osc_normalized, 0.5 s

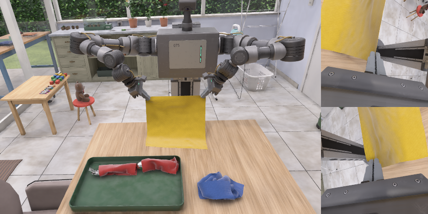R 342 -224 207, -28 53 -80, 94 0 -34, 2. L 323 81 208, -29 -50 -81, -94 0 34, 2. Base. Camera 1459 -66 756, -88 -7 -48, -6 100 -4

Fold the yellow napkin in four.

[0.041, 0.003, -0.220, -0.004, 0.001, 0.000, 1.00, 0.111, -0.001, -0.222, -0.004, 0.008, 0.000, 0.95, 0.000, 0.000, 0.000]
